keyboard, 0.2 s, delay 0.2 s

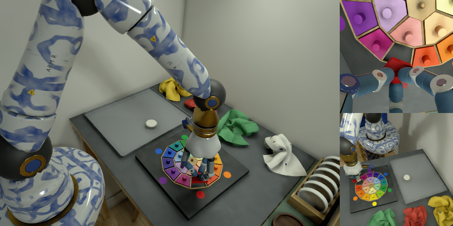R 116 535 402, 4 99 -10, 100 -5 -5, 7, tips 0 -12 146, 10 6 146, -10 6 146. Base. Camera 611, 4 62 78, 100 -6 0

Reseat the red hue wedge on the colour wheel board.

> f8 i1 x7
